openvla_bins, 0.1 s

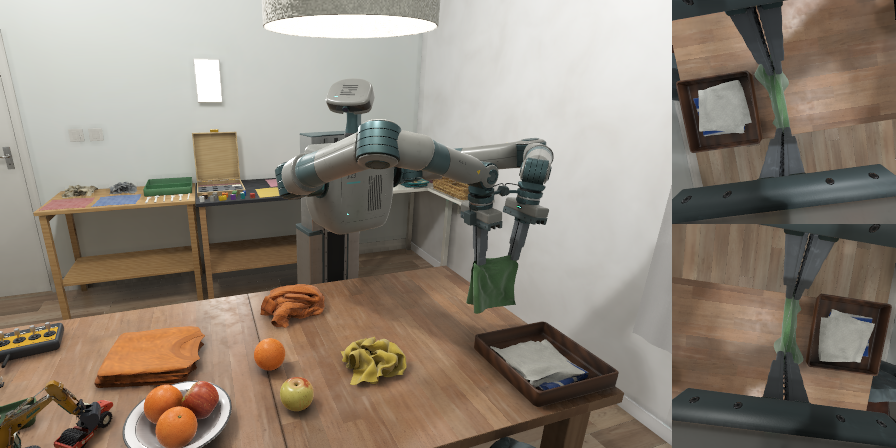R 424 105 1214, 11 93 35, 30 31 -90, 3. L 539 95 1249, -11 95 28, -30 -31 90, 3. Base. Camera 712, 0 -95 -32

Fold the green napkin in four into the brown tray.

128 128 128 128 128 128 11 128 128 128 128 128 128 9 131 128 129
